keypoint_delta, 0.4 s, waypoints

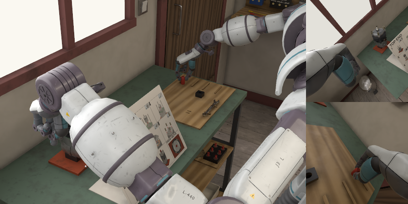R 195 988 1920, -3 100 0, -100 -3 -3, 3, tips 21 42 153, 25 78 155, 9 54 83. L -245 637 853, 0 100 0, 67 0 -74, 0, tips 29 -55 100, 26 -61 154, 8 -55 93. Base. Camera 1038, 2 51 86, 100 -3 0

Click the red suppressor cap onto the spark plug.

R461454449497501500506501499t504524492i503476491m500500497 L500500500t500500500i500501500m500500500 B500500500
